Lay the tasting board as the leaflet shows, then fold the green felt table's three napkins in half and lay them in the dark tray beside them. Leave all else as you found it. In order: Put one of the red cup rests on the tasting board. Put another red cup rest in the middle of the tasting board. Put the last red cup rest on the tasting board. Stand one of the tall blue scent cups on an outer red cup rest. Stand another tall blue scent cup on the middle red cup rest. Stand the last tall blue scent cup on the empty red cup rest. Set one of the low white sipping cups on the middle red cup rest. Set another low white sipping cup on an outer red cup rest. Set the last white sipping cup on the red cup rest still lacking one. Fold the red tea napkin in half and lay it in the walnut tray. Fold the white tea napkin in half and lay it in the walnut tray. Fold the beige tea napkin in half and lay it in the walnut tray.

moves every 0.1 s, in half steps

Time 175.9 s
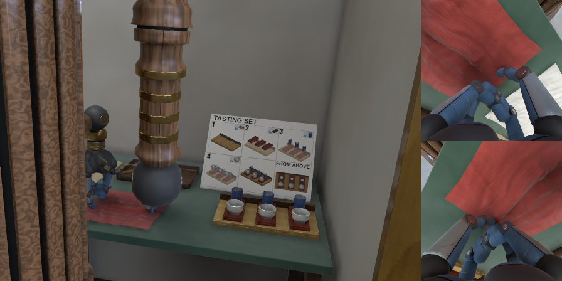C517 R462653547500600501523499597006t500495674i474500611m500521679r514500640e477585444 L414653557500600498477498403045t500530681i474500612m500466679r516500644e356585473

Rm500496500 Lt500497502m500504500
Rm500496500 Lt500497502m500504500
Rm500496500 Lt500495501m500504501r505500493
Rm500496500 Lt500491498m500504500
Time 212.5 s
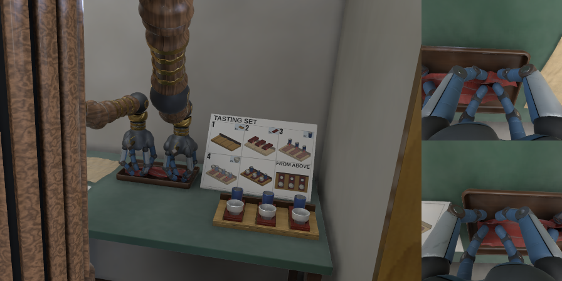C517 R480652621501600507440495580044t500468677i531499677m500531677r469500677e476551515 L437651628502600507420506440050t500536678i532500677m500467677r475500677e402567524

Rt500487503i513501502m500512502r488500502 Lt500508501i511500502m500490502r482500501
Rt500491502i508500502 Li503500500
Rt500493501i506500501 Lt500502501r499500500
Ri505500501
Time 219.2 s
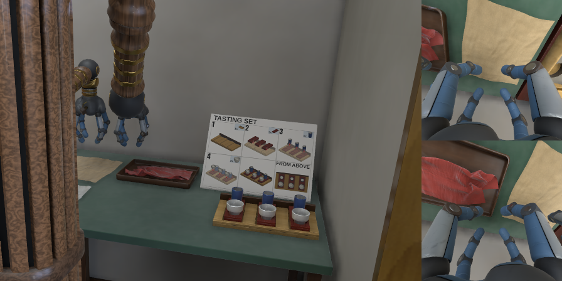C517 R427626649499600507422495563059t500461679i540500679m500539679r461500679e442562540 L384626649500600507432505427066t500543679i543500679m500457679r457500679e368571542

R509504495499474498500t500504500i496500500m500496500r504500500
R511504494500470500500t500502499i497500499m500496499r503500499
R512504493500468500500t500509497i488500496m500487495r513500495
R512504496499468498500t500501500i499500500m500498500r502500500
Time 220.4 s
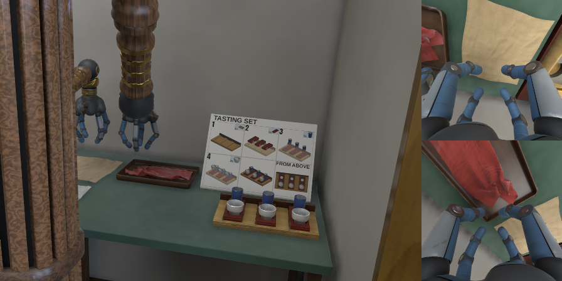C517 R434631647499600503400499498050t500465679i535500678m500535678r466500679e449563541 L384626649500600507432505427066t500543679i543500679m500457679r457500679e367571542

R511506494500468500500
R512504496500468500500
R512504496499470498500
R510504497499470498500
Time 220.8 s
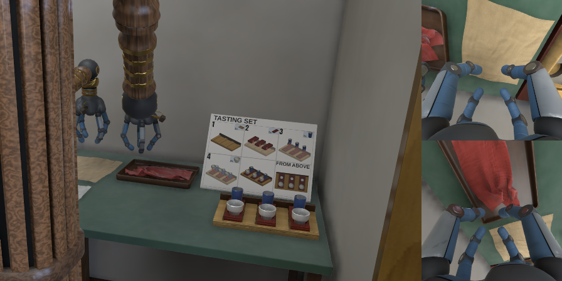C517 R436632646499600502403499474050t500465679i535500678m500535678r466500679e452563541 L384626649500600507432505427066t500543679i543500679m500457679r457500679e367571542

R510504497499468498500
R511504494500468500500
R509506495500468500500
R508506494499470498500
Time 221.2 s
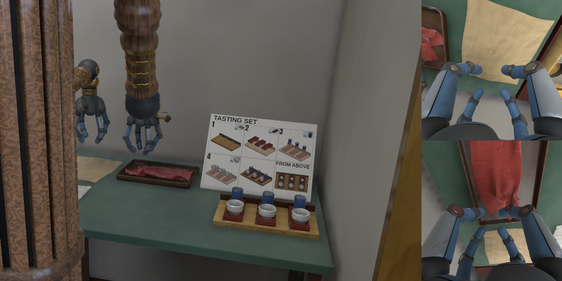C517 R438634646499600501413499451050t500465679i535500678m500535678r466500679e454563541 L384626649500600507432505427066t500543679i543500679m500457679r457500679e367571542

R507504497499470498500
R507504497499468498500
R507506497502470499500
R509510495502474499500
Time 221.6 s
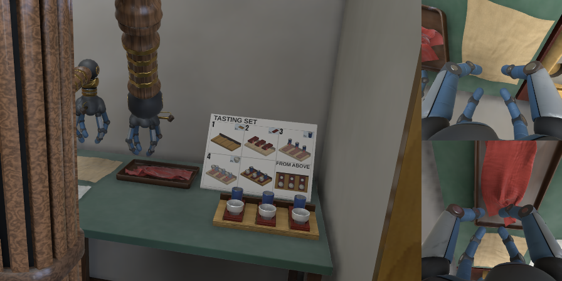C517 R440635646500600500426500432050t500465679i535500678m500535678r466500679e456562541 L384626649500600507432505427066t500543679i543500679m500457679r457500679e367571542

R508520494500478500500
R505526496500478500500
R503530497500480500500
R502528499500482500500
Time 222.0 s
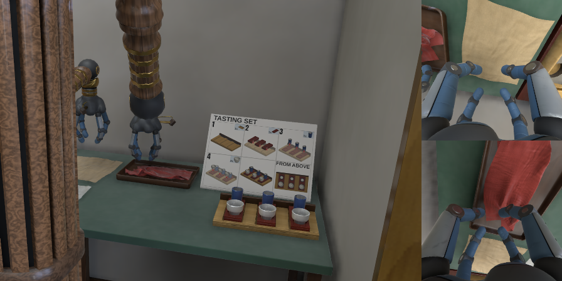C517 R441641645500600500439500421050t500465679i535500678m500535678r466500679e457562542 L384626649500600507432505427066t500543679i543500679m500457679r457500679e367571542

R500528497500488500500
R500528497
R500526497
R500520497
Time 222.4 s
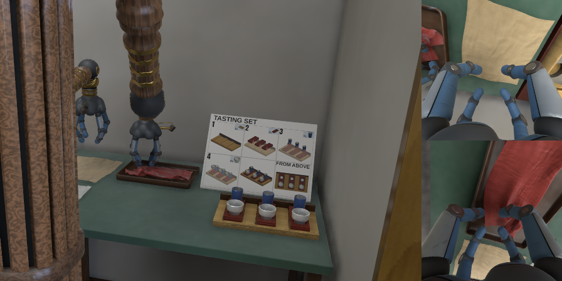C517 R441648645500600500443500418050t500465679i535500678m500535678r466500679e457561543 L384626649500600507432505427066t500543679i543500679m500457679r457500679e367571542

R500514497
R500510497
hold
hold
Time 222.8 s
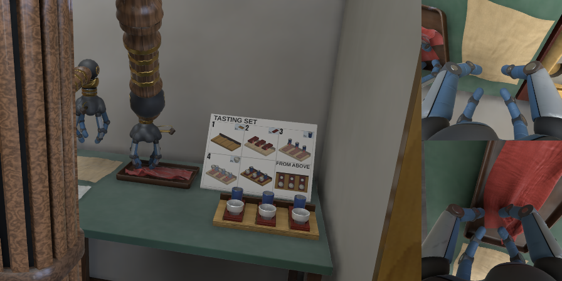C517 R441650645500600500443500418050t500465679i535500678m500535678r466500679e457561543 L384626649500600507432505427066t500543679i543500679m500457679r457500679e367571542

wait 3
R499498498
hold
R499498498
hold
hold
R500498497
R503500497
R505500496
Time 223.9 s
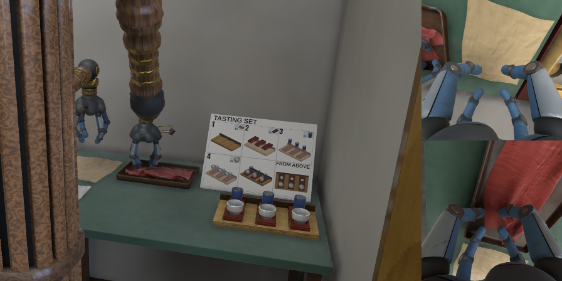C517 R441650645500600500443500418050t500465679i535500678m500535678r466500679e457561543 L384626649500600507432505427066t500543679i543500679m500457679r457500679e367571542

R506500495
R506500495
R503500495
R502500496
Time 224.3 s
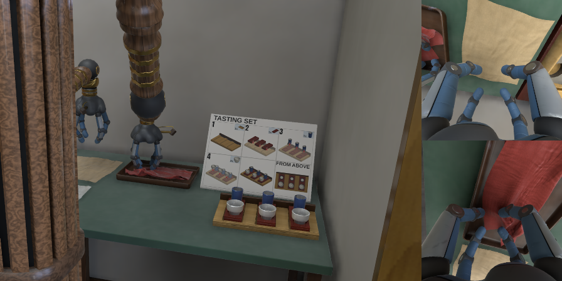C517 R442651645500600500443500418050t500465679i535500678m500535678r466500679e457562542 L384626649500600507432505427066t500543679i543500679m500457679r457500679e367571542

hold
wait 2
R500500497
R500502497
R500504497
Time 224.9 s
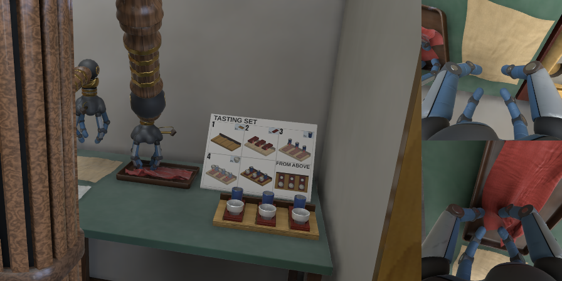C517 R442651645500600500443500418050t500465679i535500678m500535678r466500679e457562542 L384626649500600507432505427066t500543679i543500679m500457679r457500679e367571542

R499506498
R499506498m500500501
Ri500500501m500500501
hold
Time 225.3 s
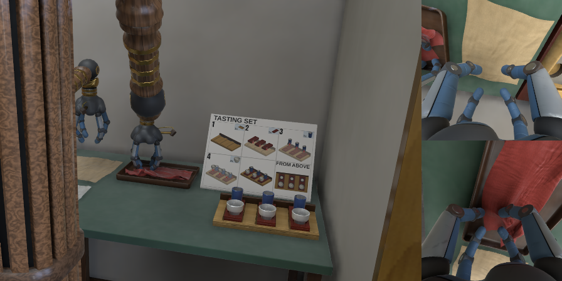C517 R442652645500600500443500418049t500465679i535500678m500534678r466500679e457561543 L384625649500600507432505427066t500543679i543500679m500457679r457500679e368571542

hold
Rt500505500i496500500m500496501r505500500
R500504497
Rt500505500i495500500r505500500
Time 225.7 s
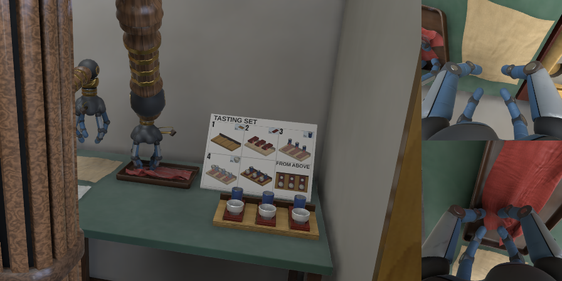C517 R442652645500600499443499418043t500469679i532500679m500531678r469500679e457561543 L384626649500600507432505427066t500543679i543500679m500457679r457500679e368571542

Rt500505500i496500500m500496500r505500500
Rt500505500i496500500m500496500r505500500
Rt500505500i496500500r505500500
Rt500505500i496500500m500496501r505500500
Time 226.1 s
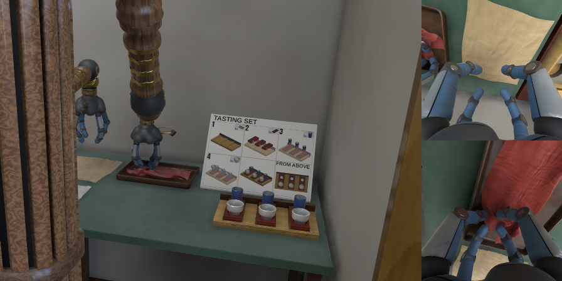C517 R442652645500600500443500418032t500475679i527500678m500527678r474500679e457561543 L384626649500600507432505427066t500543679i543500679m500457679r457500679e368571542

Rt500505500i496500500r505500500
Rt500505500i496500500m500496501r505500500
Rt500505500i496500500m500496500r505500500
Rt500505500i496500500m500496500r505500500
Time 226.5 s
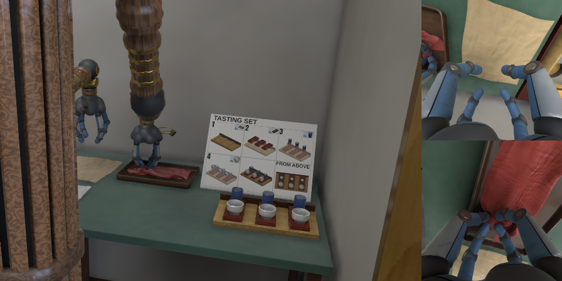C517 R442652645500600500443500418021t500481679i523500679m500522678r480500679e457561543 L384626649500600507432505427066t500543679i543500679m500457679r457500679e368571542

Rt500505500i495500500m500496501r506500500
Rt500505500i495500500m500496501r506500500
Rt500505500i495500500m500496501r506500500
Rt500506500i495500500m500495500r506500499
